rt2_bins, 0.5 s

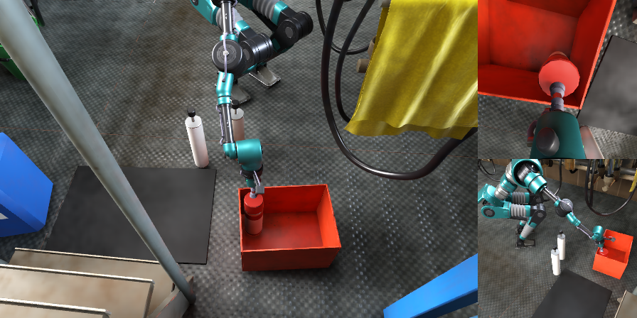R 598 -470 201, 27 -16 -95, -22 -97 10, 0. Camera 988 -815 1155, -46 35 -82, 63 78 -3

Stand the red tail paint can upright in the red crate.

0 128 128 127 129 129 128 0
